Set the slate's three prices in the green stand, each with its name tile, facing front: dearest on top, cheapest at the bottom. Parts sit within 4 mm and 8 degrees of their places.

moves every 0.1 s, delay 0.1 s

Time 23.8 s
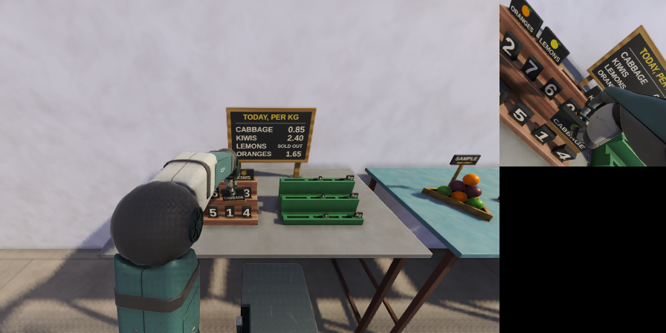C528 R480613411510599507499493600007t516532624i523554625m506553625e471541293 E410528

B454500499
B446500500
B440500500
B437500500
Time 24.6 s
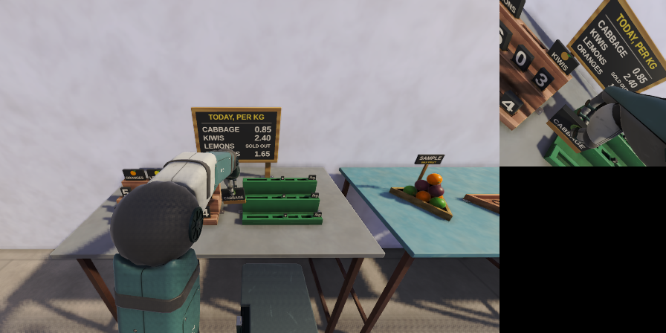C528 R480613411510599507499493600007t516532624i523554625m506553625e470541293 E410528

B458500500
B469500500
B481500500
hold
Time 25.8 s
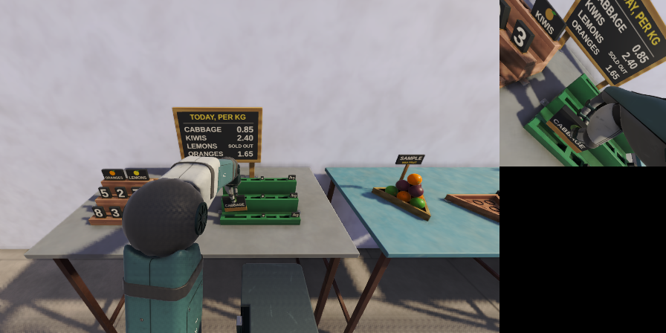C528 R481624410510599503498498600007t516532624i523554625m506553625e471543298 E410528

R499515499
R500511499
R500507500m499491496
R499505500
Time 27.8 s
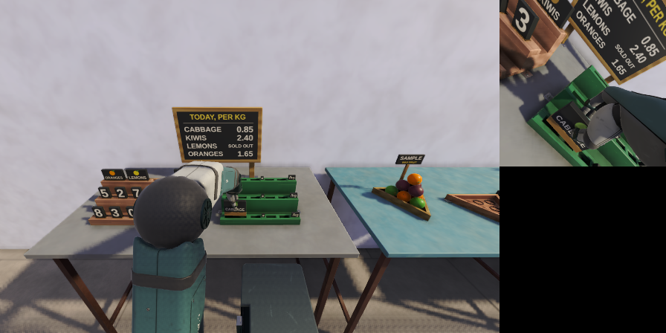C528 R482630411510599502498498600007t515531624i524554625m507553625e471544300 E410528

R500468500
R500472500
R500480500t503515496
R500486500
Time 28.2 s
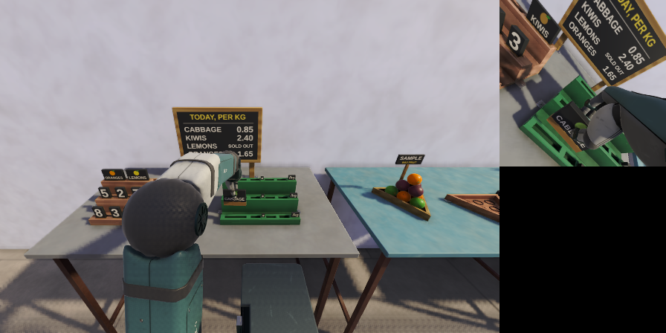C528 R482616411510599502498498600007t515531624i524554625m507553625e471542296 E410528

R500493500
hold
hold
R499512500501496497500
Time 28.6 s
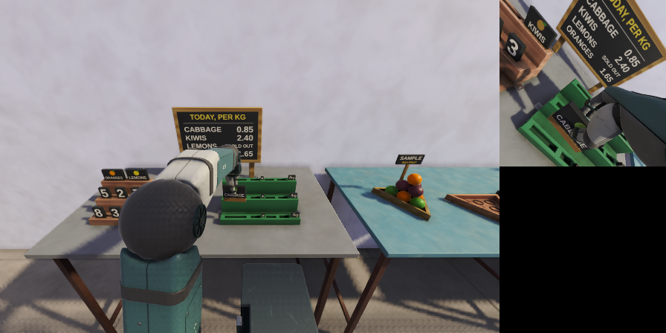C528 R482613411510599502498498600007t516531624i524554625m507552625e471542295 E410528

R499524500502493494500
R499533500502492494500
R499537499502494495500
R499533499501497497500
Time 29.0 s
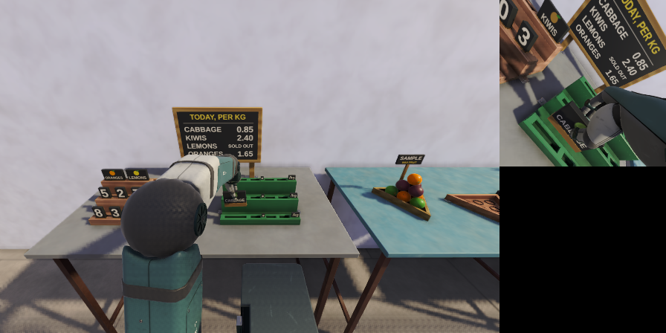C528 R482621411516598506490496599007t516531624i524554625m507552625e471542297 E410528

R499525500
R499517500500500500500
R500512500
R500508500
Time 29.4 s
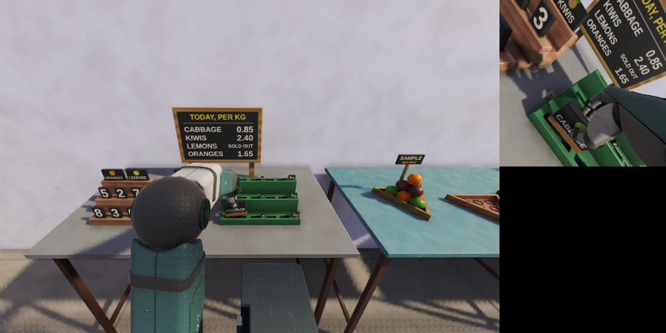C528 R481633411519598507487495599007t516531624i524554625m507552625e471544300 E410528

R499504500
R496502500
R495501500500500501500
R496502500
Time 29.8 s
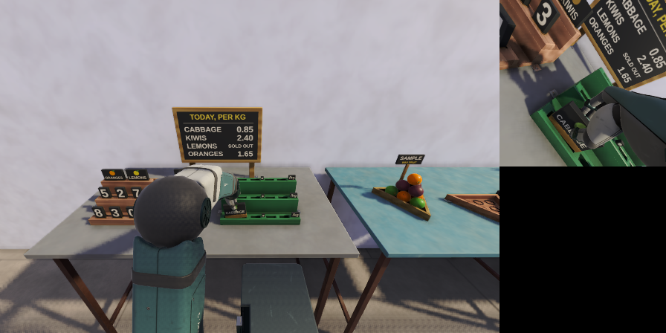C528 R481636411518598507486495599007t516531624i524554625m507552625e471544301 E410528

R499505500
R503508500
R506510500500500499500
R505507500
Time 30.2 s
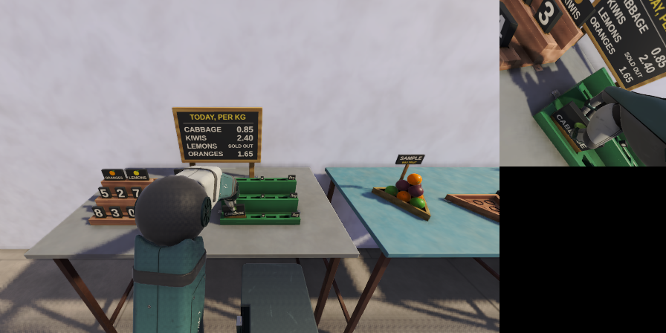C528 R480638411518598507487495599007t516531624i524554625m507552625e471545302 E410528

hold
hold
Rt502512497i499496499m499494497
R501499500t501504499i500499500m500498499
Rt500499500i500501500m500501500
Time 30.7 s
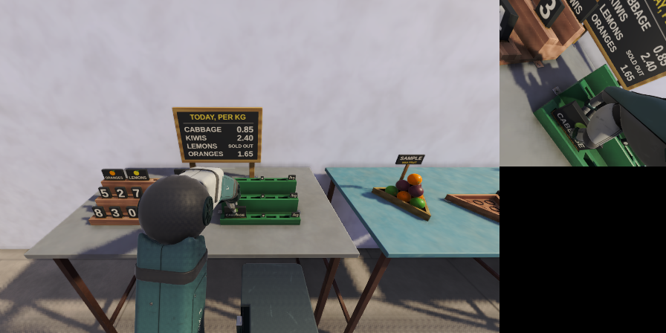C528 R482639411519598507487496599007t517531624i525554625m507552625e471545303 E410528

R501498500t500497500i500503500m500503500
R501496500t499495500i500505500m500505500
R500492500t499488500i500515500m500517500
R500485500t499492500i499513500m500515500
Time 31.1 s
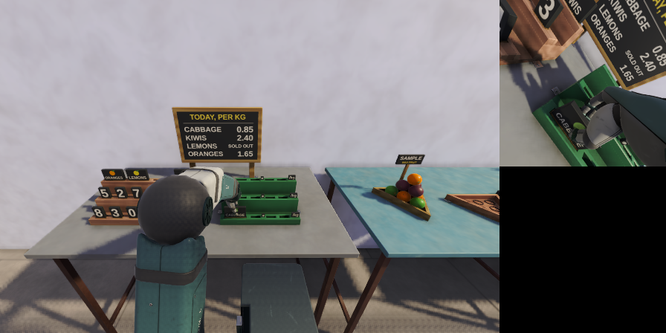C528 R482638411519598507487495599013t517528624i525557625m507555625e471545303 E410528

R500478500t499498500i499509500
R499472500501501501500
R497468502501502502500
R493464506501503504500m499500500
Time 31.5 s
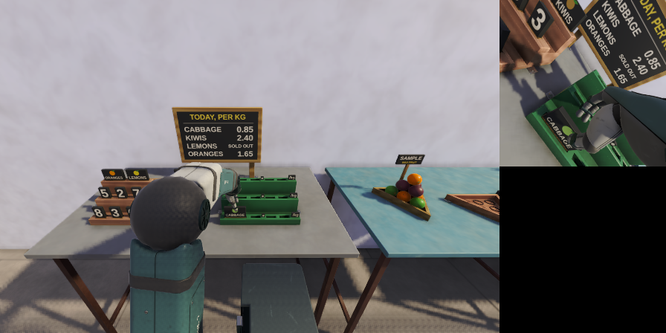C528 R482630411518598507487495599033t515522624i524570625m507570625e471543299 E410528

R487463510501504505500
R480468515502504507500
R475475519502504507500
R473484520501503507500
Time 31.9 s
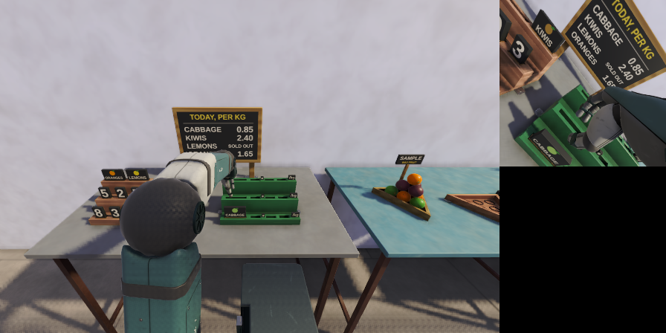C528 R476614416511599509493492599032t515523624i524570625m506570625e470543297 E410528

R473491520501503507500
R478495516501502506500
R485498511501501504500
R492500505501501502500
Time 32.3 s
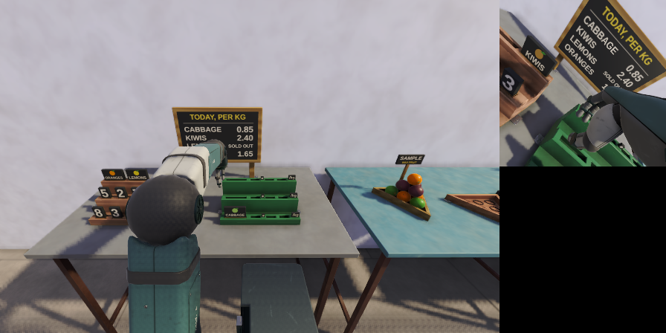C528 R465609424502600509498491600032t515523624i524570625m506570625e468545303 E410528

hold
hold
hold
B503500500
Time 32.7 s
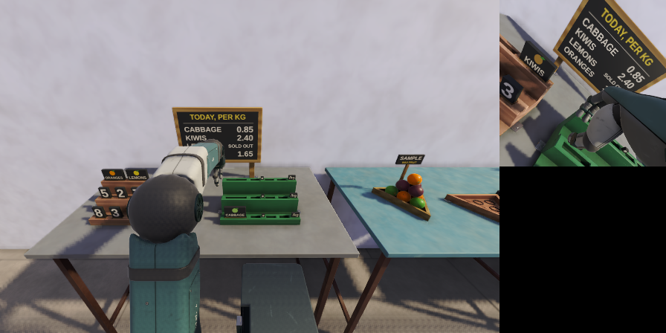C528 R463609425500599510499490599032t515523624i524570625m506570625e468545304 E410528

B513500500
B527500500
R497500500 B540500500
B550500501
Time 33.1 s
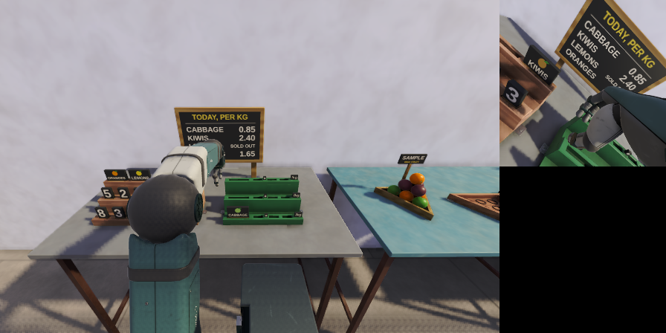C528 R462609425500599510499490599032t515523624i524570625m506570625e467545304 E410528

B557500501
B560500500
B560500500
B556500501
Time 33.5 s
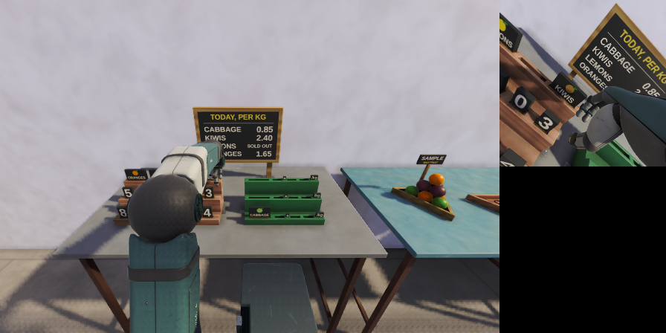C528 R463609425500599510499490599032t515523624i524570625m506570625e468545304 E410528

B549500501
B539500500
B527500500
B514500500
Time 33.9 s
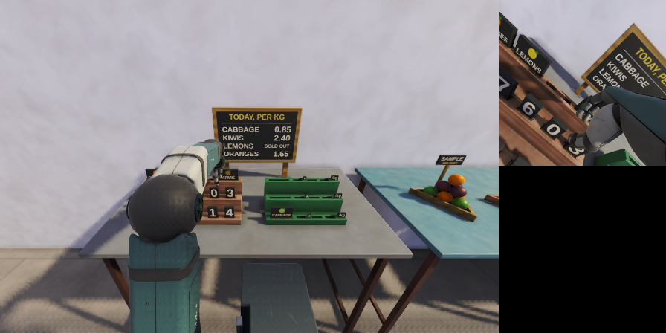C528 R463609425500599510499490599032t515523624i524570625m506570625e468545304 E410528

hold
hold
hold
hold
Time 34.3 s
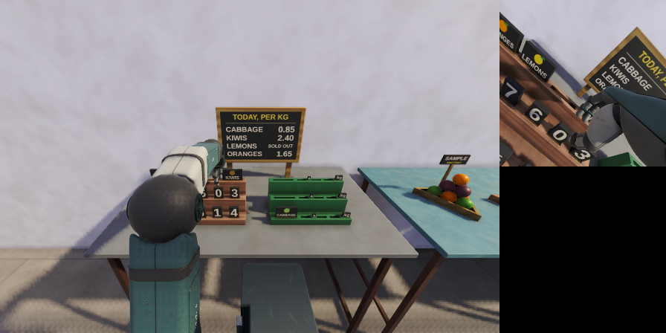C528 R463609425500599510499490599032t515523624i524570625m506570625e467545304 E410528

hold
hold
R499513502t500505500i500495500m500496500
R498525504
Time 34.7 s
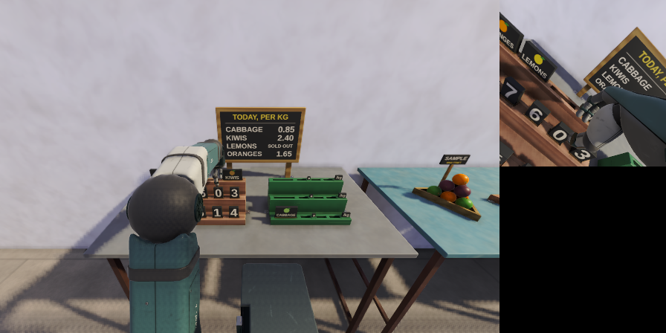C528 R463610425500599511499489599032t515523624i524570625m506570625e467545304 E410528

R498528504t500505500i500495500m500496500
R499524503t500504500i500495500m500496500
R500517501t500504500i500495500m500496500
R500511501t500504500i500494500m500496500
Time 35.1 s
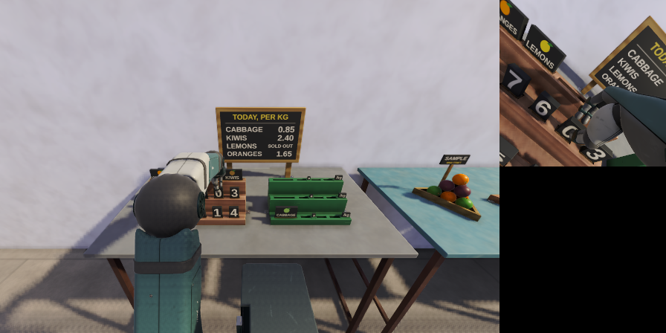C528 R462621427500599510499490599020t516529624i524563626m506565625e467547308 E410528

R500505500t500504500i500494500m500496500
Rt499504500i500494500m500496500
Rt499504500i500494500m500496500
Rt500499500i500499499m500495500
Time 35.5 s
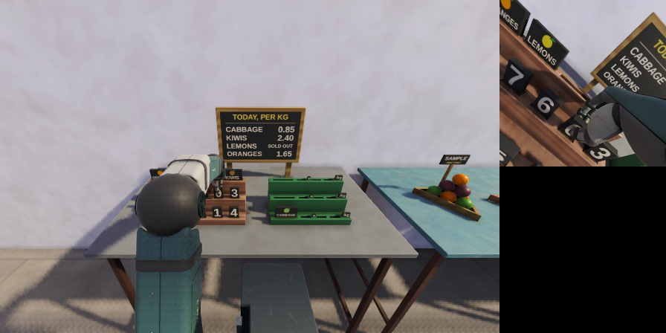C528 R462623427500599510499490599011t515533625i524557626m506560625e467548309 E410528

Rt500499500m500495500
R500500500500500500500i499500499m500495500
Rt500504499i499499500m501500500
Rt501510497i499496499m500499498
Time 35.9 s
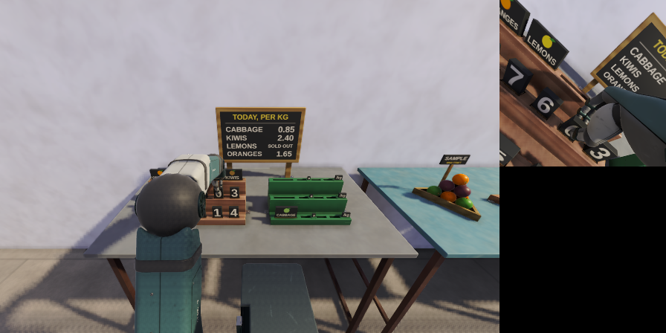C528 R462623427500599510499490599010t515531625i524557625m506555626e467548308 E410528

Rt501516495i499493498m500496497
Rt501517494i499492497m499493496
Rt501516495i498492497
hold
R500498500i498492497
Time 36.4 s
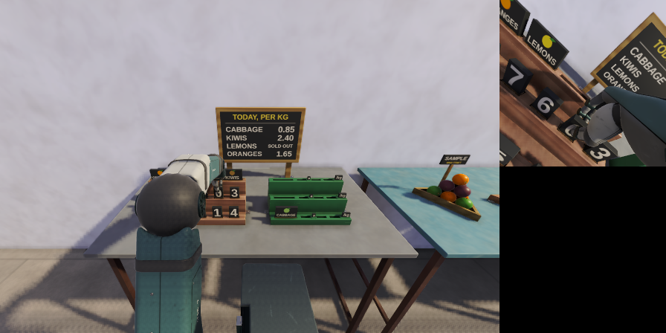C528 R462623427500599510499490599007t515534624i524556625m506556625e467548308 E410528

R500490500
R500481499
R500476497
R500475492
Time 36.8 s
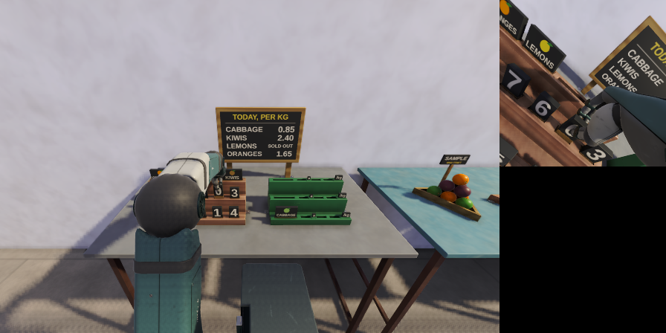C528 R462619427500599510499490599007t515534624i524556625m506556625e467547307 E410528

R500479482499500500500
R500486472498500500500
R500496470498500500500
R500505473498500500500
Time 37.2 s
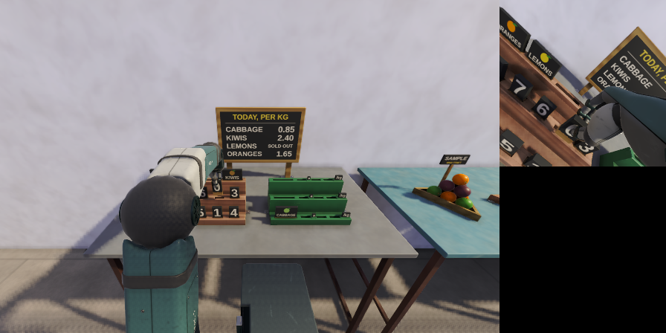C528 R462610419500600509499491600007t515534624i524556625m506556625e467543299 E410528

R500509481
R500510489
R500507495499500500500
hold
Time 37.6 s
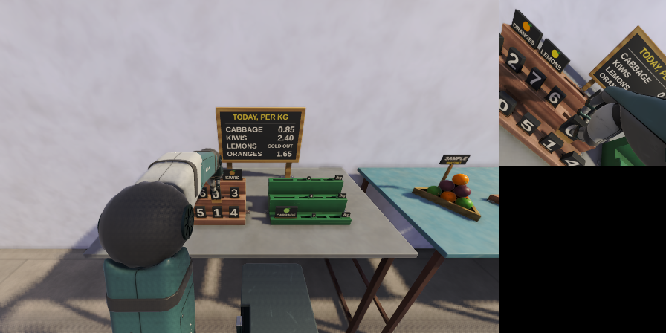C528 R462613411500600508499492600007t515534624i524556625m506556625e468541292 E410528

hold
hold
B498500500
B491500500
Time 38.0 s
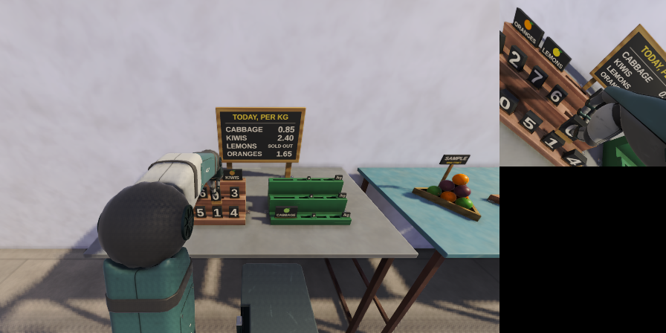C528 R462614410500600507499493600007t515534624i524556625m506556625e468541292 E410528

B481500500
B470500500
B461500499
B453500499
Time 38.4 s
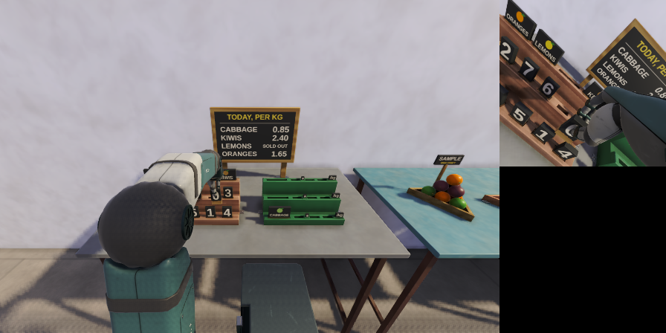C528 R463614410500600507499493600007t515534624i524556625m506556625e466541292 E410528

B447500499
B441500499
B437500499
B434500499
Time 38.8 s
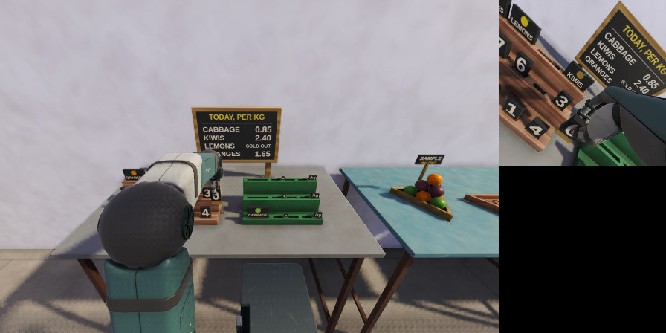C528 R462614410500600507499493600007t515534624i524556625m506556625e464541292 E410528

B432500499
B433500500
B435500500
B438500499
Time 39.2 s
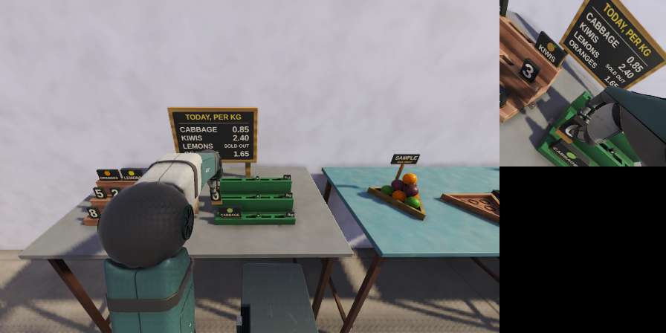C528 R462614410499600507499493600007t515534624i524556625m506556625e464541292 E410528

B443500499
B450500499
B457500499
B466500500
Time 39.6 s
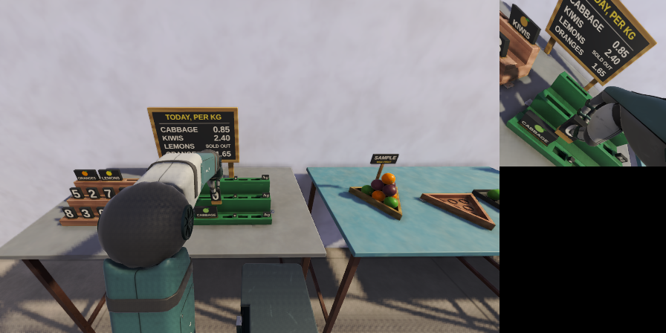C528 R462614410499600507499493600007t515534624i524556625m506556625e465541292 E410528

B475500500
Rt502514496i498491497 B485500500
hold
hold
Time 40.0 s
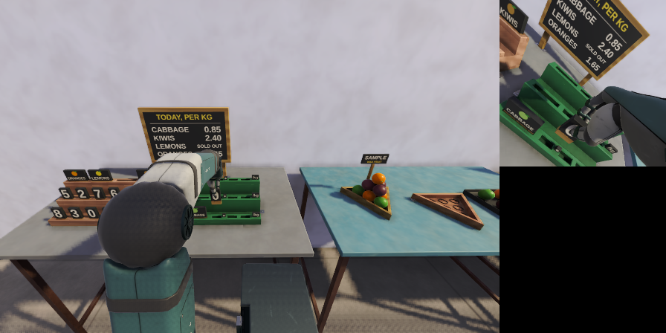C528 R462614410499600507499493600007t515534624i523556625m506556625e467541292 E410528

R498502500 B500500500
R498509500499500500500
R497519501499500501500
R496527501499500501500
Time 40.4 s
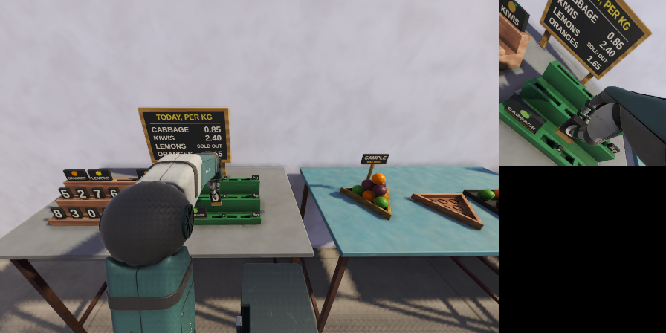C528 R461616410499600506499494600007t515534624i523555625m506556625e467541293 E410528

R497531501
R499527500
R499521500
R499515499
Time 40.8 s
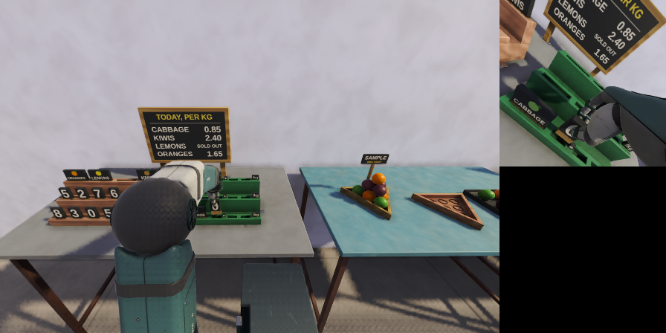C528 R461628410499600506499494600007t515534624i523555625m506556625e467543297 E410528

R500511499
R500509500
R500509500
R501509500
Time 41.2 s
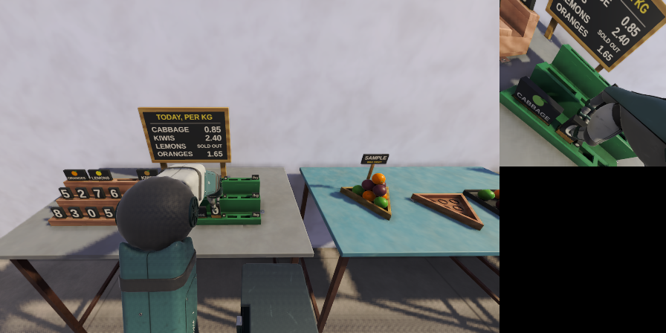C528 R460634410499600506499494600007t515534624i523555625m506556625e467543299 E410528

R501508500499500500500
R500505500
R500502500
hold
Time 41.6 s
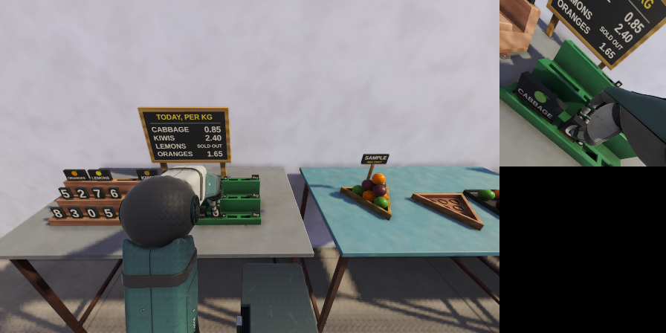C528 R461636410499600505499495600007t515534624i523555625m506556625e467544301 E410528

hold
R500500500t501511496i499493497m500495498
R500499500t500504499i500498499m500498499
Rt500499500i500501500m500501500
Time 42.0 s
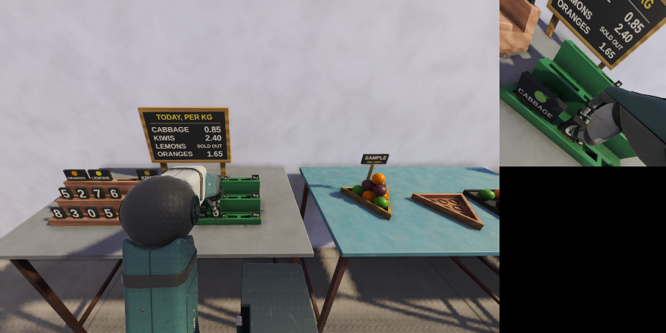C528 R461636410499600505499495600007t515534624i523555625m506556625e467544301 E410528

R500498500t500497500i500504500m500503500
R500495500t500495500i500505500m500505500
R500492500t500488500i500514500m500513500
R500485500t500492500i500512500
